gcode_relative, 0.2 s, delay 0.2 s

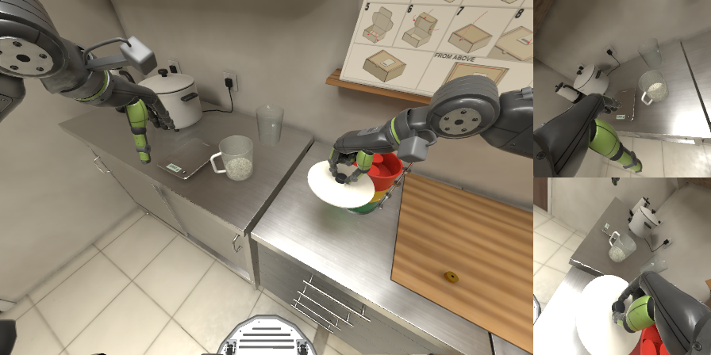R 414 -172 231, 0 0 -100, 69 73 0, 9, tips 15 29 124, 15 63 126, 7 45 63, -10 42 57, -22 42 51. L 432 232 317, 0 0 -100, -100 0 0, 96, tips 15 12 123, 21 -106 124, 4 -106 125, -13 -107 122, -28 -104 102. Base. Head 0 46. Camera 109 7 540, 69 0 -72, 0 -100 0

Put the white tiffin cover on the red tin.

T1 G91 G1 X29.7 Y-34.5 Z7.6 A-0.4 B0.0 C-0.4 S0.0
